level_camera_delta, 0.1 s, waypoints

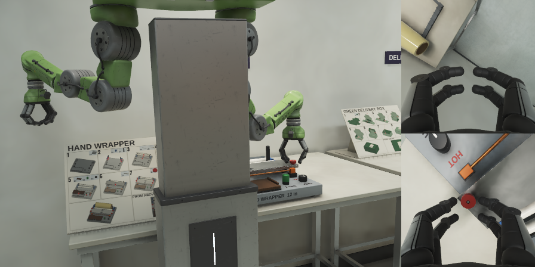R 389 352 1410, 0 100 -1, -93 1 37, 39, tips 19 -28 147, 18 27 147, -18 27 146, -18 -27 146. L -658 150 1340, 0 100 0, -61 0 -79, 14, tips 18 15 131, 18 -15 131, -18 -15 130, -18 15 131. Base. Camera 462, -1 15 99, 100 4 0

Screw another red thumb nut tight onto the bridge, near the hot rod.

R486500499500403500501t500500500i500500500m500500500r500501500 L500500500500500500499t500500500i500500500m500500500r500500500 B500500500
